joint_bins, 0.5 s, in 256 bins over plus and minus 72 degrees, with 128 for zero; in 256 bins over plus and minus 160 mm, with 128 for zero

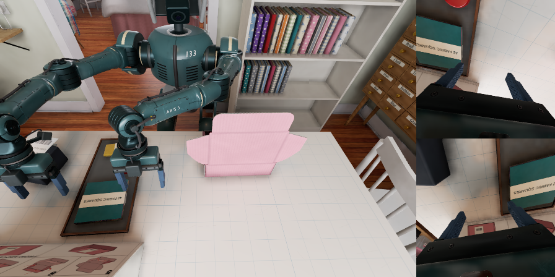R joints 98 24 -90 38 91 -87 4, 672 -276 83, 20 4 -98, -18 98 0, 95. L joints 100 -7 -92 37 88 -89 54, 623 -12 85, 21 4 -98, -19 98 0, 95. Torso joints 266. Base. Camera 882 180 584, -68 -3 -74, -8 100 3

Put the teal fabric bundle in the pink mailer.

119 129 129 133 124 137 133 220 119 128 127 129 123 136 130 220 128 128 128 128
